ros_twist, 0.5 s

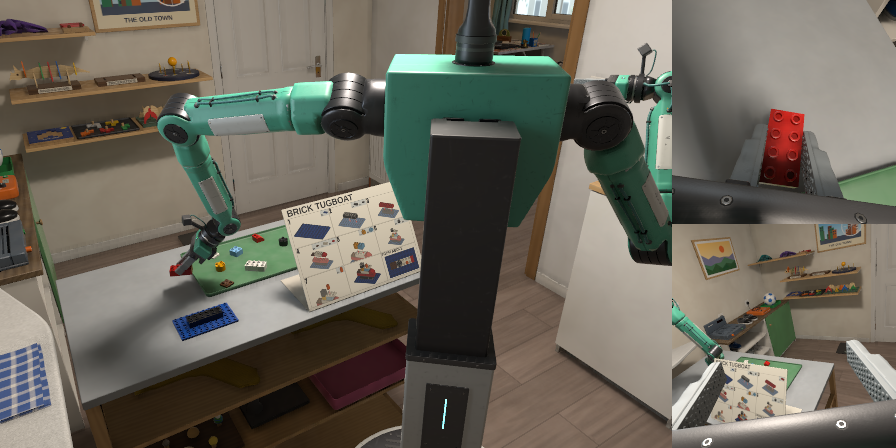R 429 -289 1396, 34 94 -7, 94 -34 -2, 110. L 204 779 881, -23 68 -69, 94 33 1, 30. Base. Camera -1009 79 1700, 87 16 -46, 18 -98 -1

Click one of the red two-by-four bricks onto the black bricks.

right_twist: {linear: {x: 0.000, y: 0.000, z: 0.000}, angular: {x: 0.00, y: 0.00, z: 0.00}}
right_gripper: {position: 0.110}
left_twist: {linear: {x: -0.206, y: -0.084, z: -0.015}, angular: {x: 0.00, y: -0.01, z: 0.63}}
left_gripper: {position: 0.020}
cmd_vel: {linear: {x: 0.000, y: 0.000}, angular: {z: 0.000}}
